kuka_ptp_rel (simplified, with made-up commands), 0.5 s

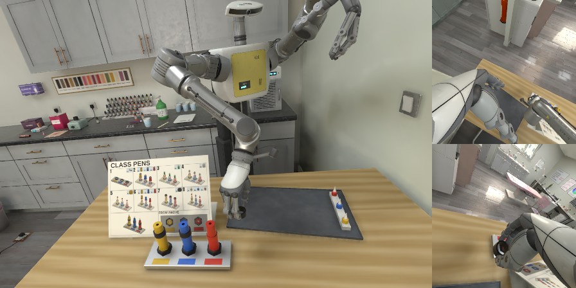R joints 83 64 -108 81 -116 65 -67, 659 -452 139, 0 0 -100, 43 -90 0, 29, tips 15 27 134, 26 72 135, 7 72 135, -11 47 60. L joints 111 2 -31 32 71 -101 81, 694 -204 586, -43 -54 -73, -79 -17 59, 104, tips 9 10 133, 25 -112 135, 6 -113 135, -11 -113 131. Torso joints 894. Base. Camera 1109 -708 593, -83 38 -40, 46 88 -12

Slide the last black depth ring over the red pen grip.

R: PTP_REL {A1 -1.33, A2 8.05, A3 -0.11, A4 -1.62, A5 0.28, A6 -5.61, A7 -8.54}
R: GRIP(14.9)
R: SET_thumb({thumb_x -1.5, thumb_y -0.2, thumb_z -0.4})
L: PTP_REL {A1 0.04, A2 0.03, A3 -0.02, A4 -0.33, A5 0.06, A6 0.09, A7 -0.28}
